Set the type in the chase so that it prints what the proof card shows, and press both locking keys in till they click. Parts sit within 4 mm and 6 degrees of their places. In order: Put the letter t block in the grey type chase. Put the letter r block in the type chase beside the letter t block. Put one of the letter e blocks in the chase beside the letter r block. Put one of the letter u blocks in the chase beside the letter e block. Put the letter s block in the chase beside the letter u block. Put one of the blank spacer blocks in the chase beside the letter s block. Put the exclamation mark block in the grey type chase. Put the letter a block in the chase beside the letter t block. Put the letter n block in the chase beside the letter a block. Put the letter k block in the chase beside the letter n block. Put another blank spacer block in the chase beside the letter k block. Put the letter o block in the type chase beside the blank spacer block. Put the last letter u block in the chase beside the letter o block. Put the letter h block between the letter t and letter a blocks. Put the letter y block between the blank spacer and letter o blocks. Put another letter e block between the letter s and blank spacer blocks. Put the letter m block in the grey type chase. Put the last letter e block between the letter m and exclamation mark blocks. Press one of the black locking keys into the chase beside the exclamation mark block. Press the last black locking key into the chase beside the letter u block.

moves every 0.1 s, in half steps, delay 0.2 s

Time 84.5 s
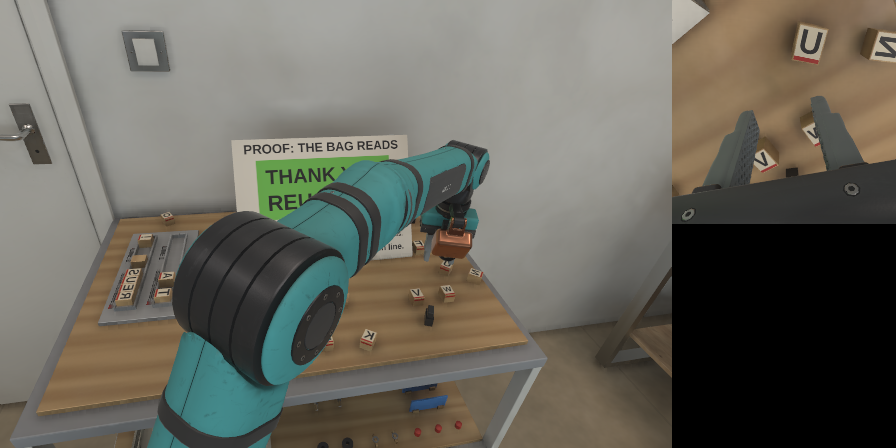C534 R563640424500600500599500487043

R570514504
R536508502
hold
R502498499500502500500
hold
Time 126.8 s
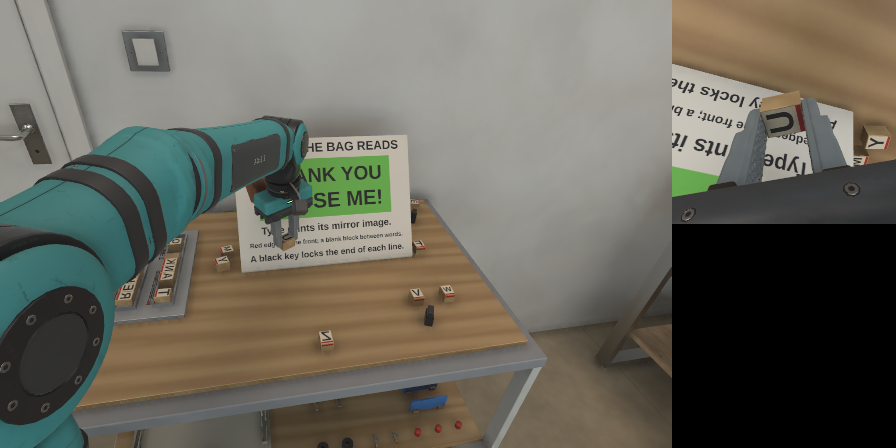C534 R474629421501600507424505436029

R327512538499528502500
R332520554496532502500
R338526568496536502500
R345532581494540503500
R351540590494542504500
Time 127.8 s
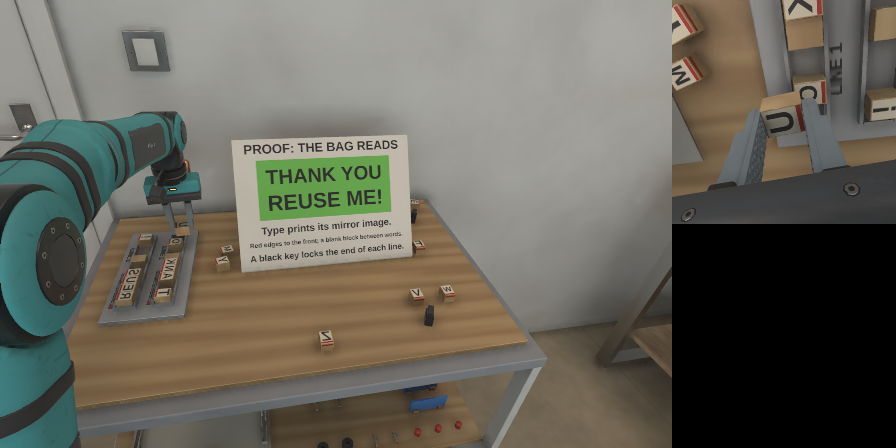C534 R413638442501600501403502474029

hold
hold
hold
hold
hold
R504500499
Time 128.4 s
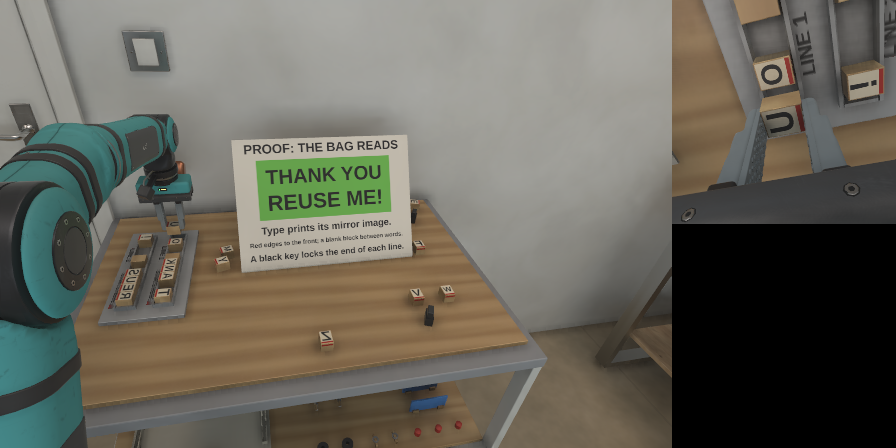C534 R407641446501600500402500481029

hold
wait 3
R500508498
R502520498
R502530498
R502534498
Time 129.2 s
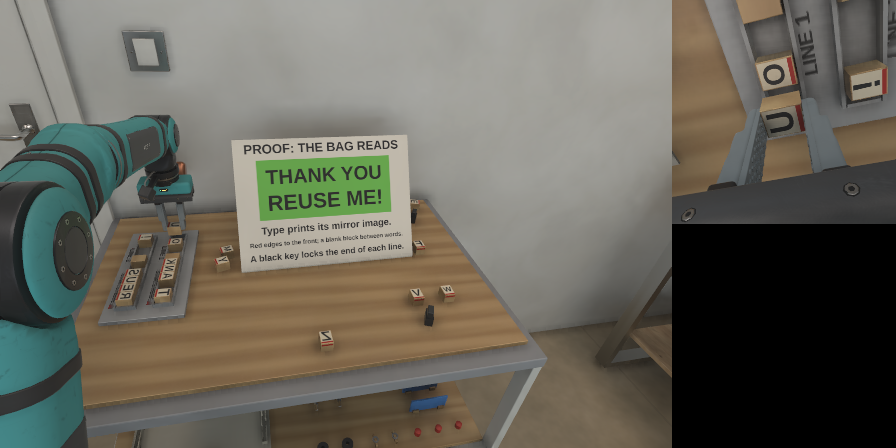C534 R407642446501600500402500481029

R501530496
R501524496
R501516494
hold
R501504496
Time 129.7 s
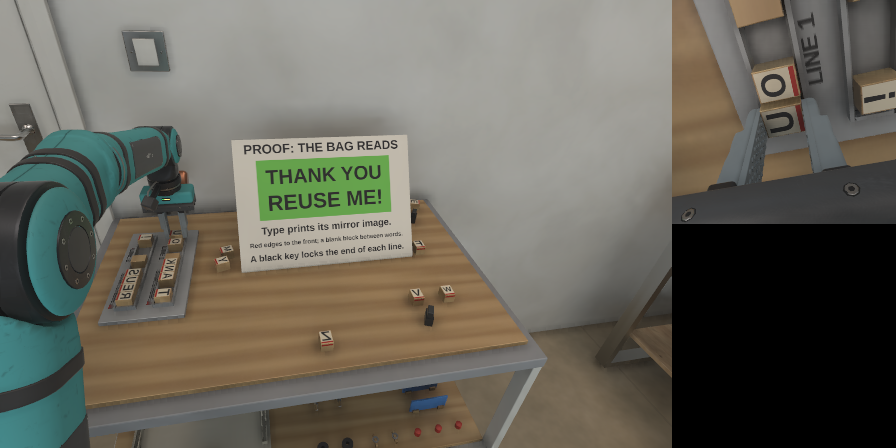C534 R407648446500600500402500481029

hold
hold
hold
R500498498500500500514
hold
hold
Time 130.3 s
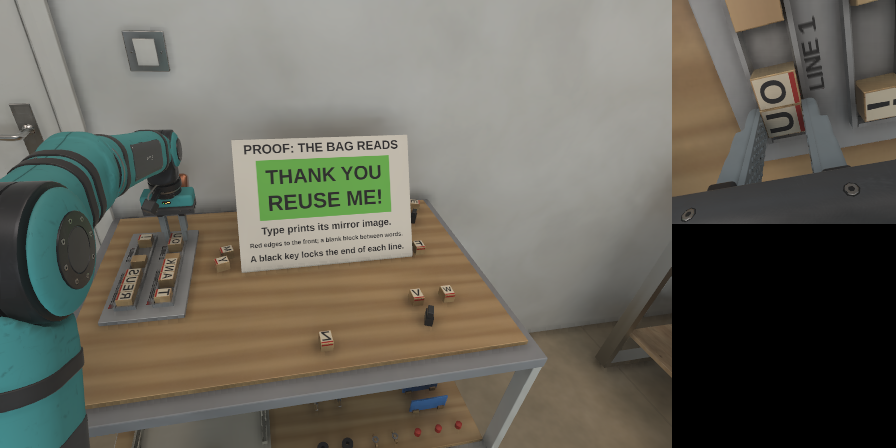C534 R408649446500600500402500481029

hold
R502476498
R504438499500502500500
R516394501500512502500
R538358505500528502500
R559342511499546504500
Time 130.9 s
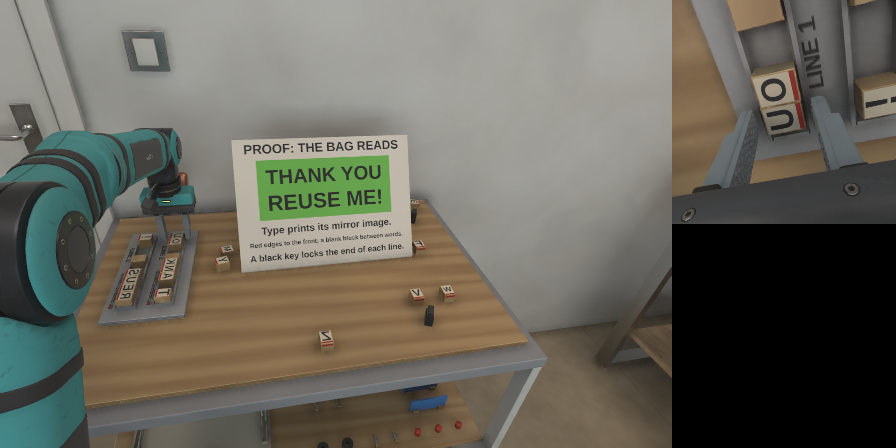C534 R408647446501600500402500481043

R575334513499556504500
R581334515500562506500
R588336518500564506500
R594340520500566504500
R602348525501566504500
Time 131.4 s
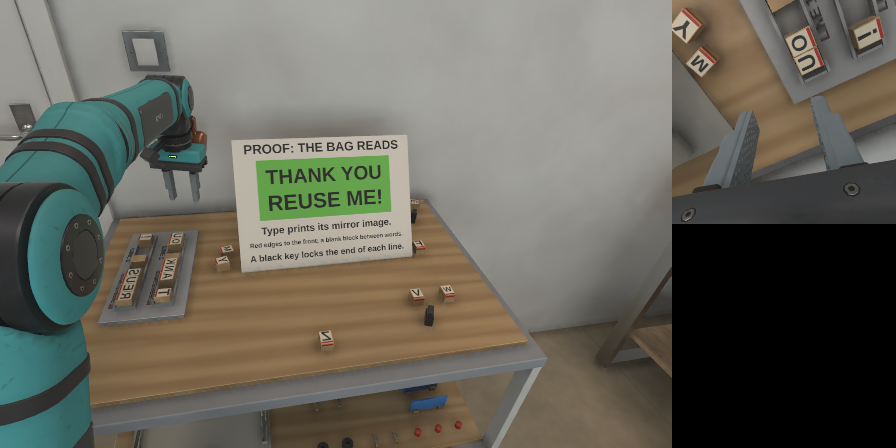C534 R416621448498600500400498504043

R613360530501568502500
R626374535501570502500
R642396539500572500500
R655422543499572498500
R667448542498572497500
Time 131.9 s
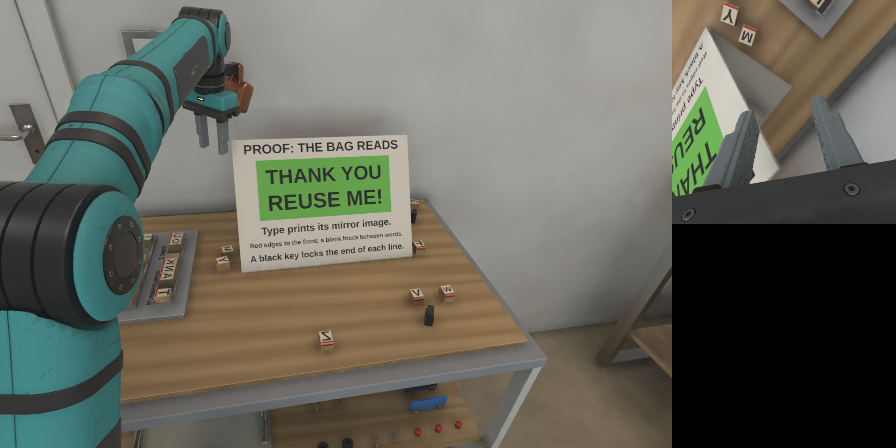C534 R438589453495600502414495551043

R675470543496570496500
R679488543496570496500
R678498543495568496500
R663510538495562497500
R637524531496552496500
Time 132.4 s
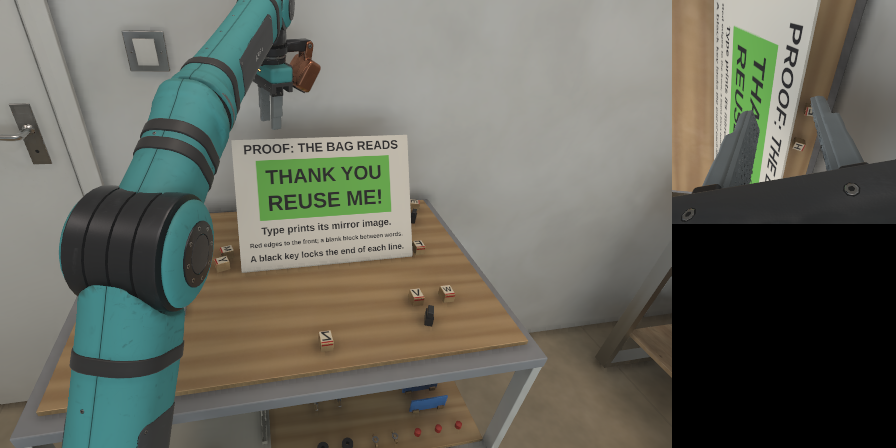C534 R466579461497600503443496582043

R597528521497536497500
R556520509497522497500
hold
R506502499
hold
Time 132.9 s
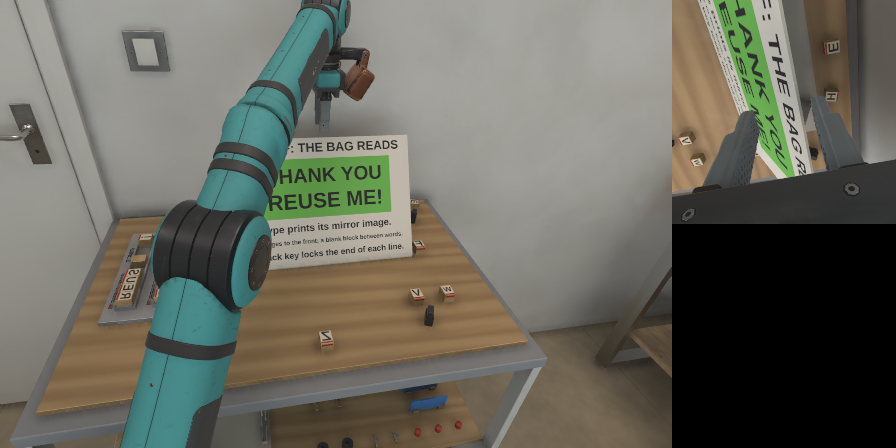C534 R493582468499600500476499597043

hold
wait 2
R495496497
R495496495
hold
hold
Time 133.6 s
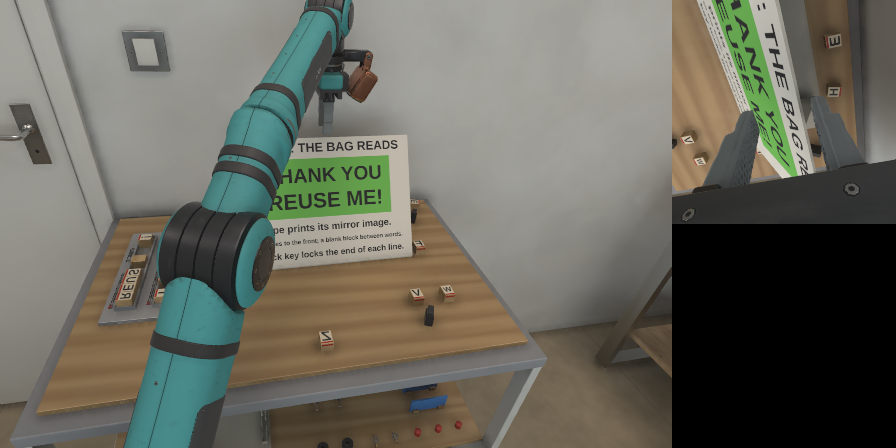C534 R495583468500600500479500598043

R497498497
hold
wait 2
R498522498
R498550498
R498574498
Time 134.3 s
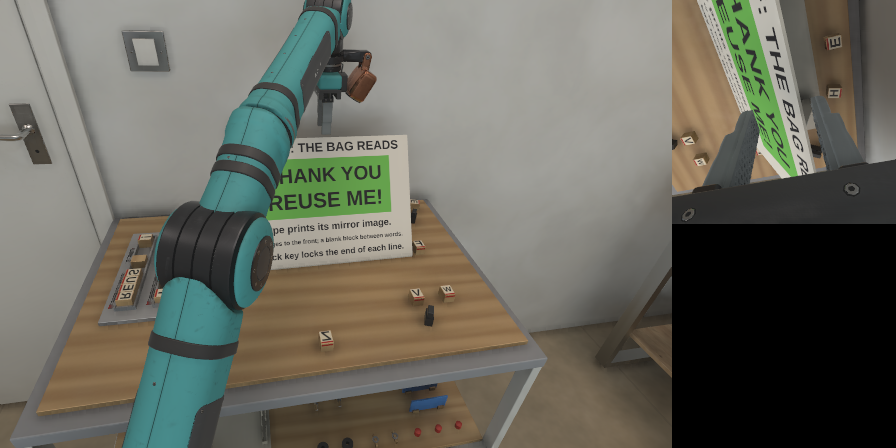C534 R495583468500600500479500598043

R498582498
R499570496
R500550490
R503522478
R505500466
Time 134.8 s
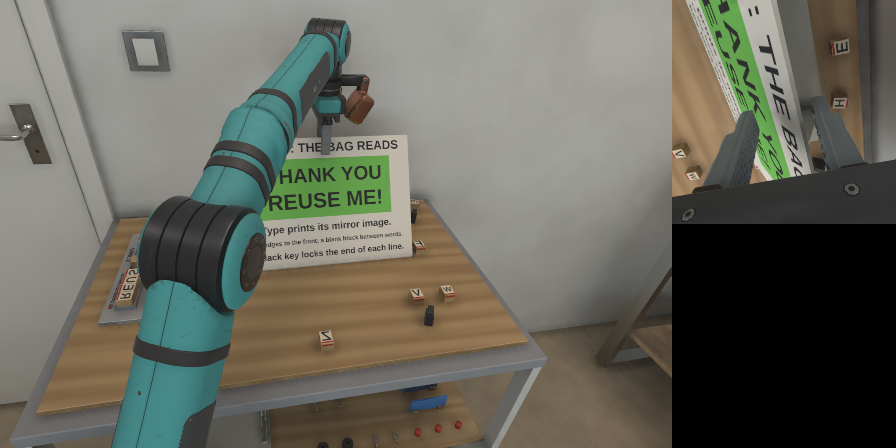C534 R495597468500600499479501598043

R508482453
R510474443
R512468435
R513468431
R511468429
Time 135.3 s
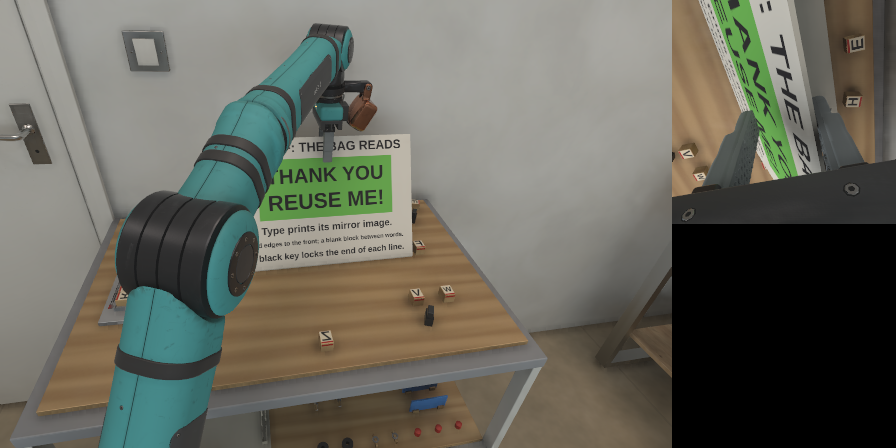C534 R497597461500600500479500598043

R512472427
R514476427
R514478425
R514482427
R513484429
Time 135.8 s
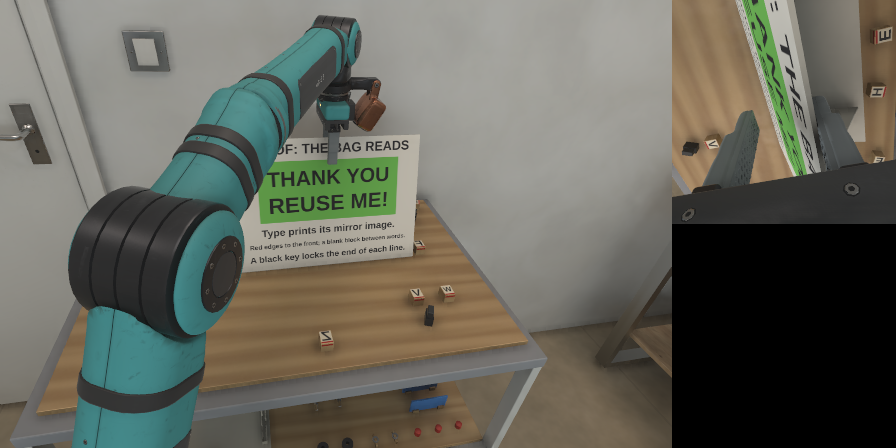C534 R499592449500600500479500598043

R512486437
R509488447
R506490464
R502494480
hold
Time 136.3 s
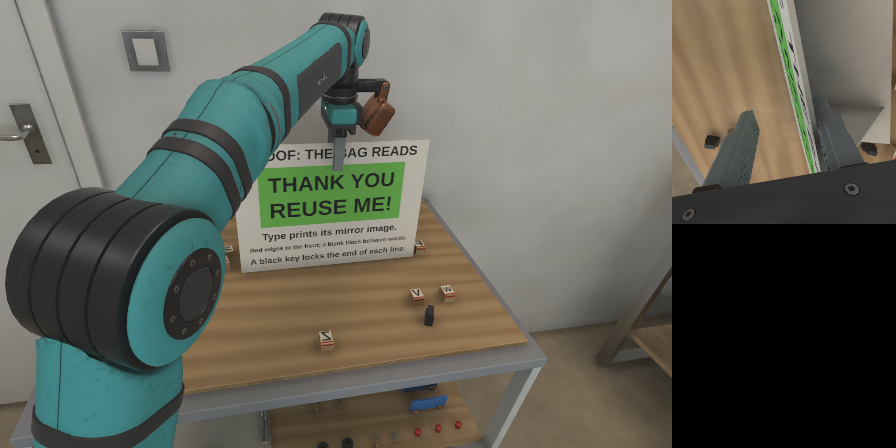C534 R502589436500600500479500598043

hold
hold
R498496498500500500460
R498496498500500500460
R498496498500500500463
hold
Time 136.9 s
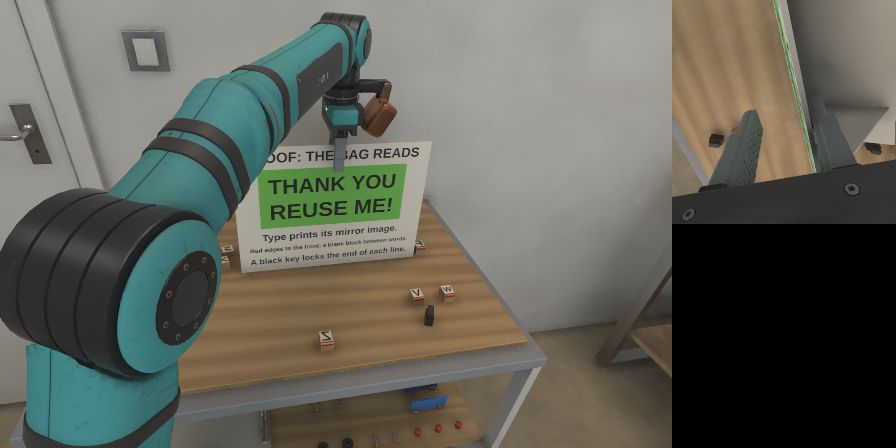C534 R502589434500600500479500598037

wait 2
R497482497
R497454497
R497422495502496500500
R496398489502490498500
R493400476502476498500
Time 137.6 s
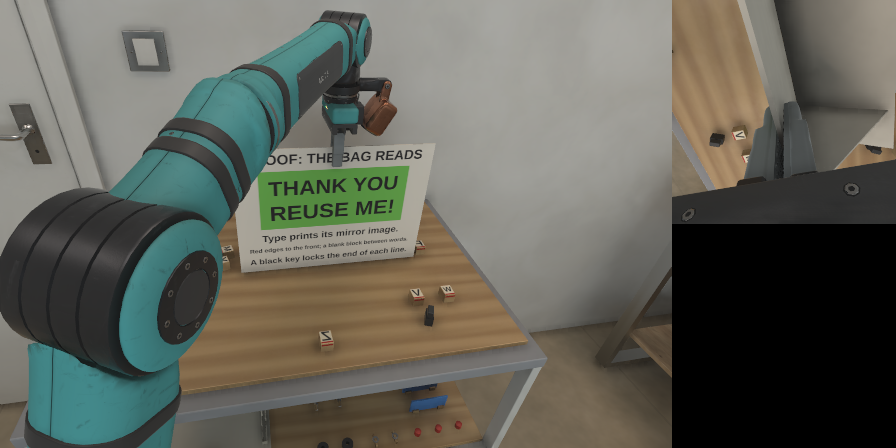C534 R502587434500600499479501598003

R488428462502460499500
R484460450502444501500
R485482444502436501500
R483492441500432500500
R484494441501432498500
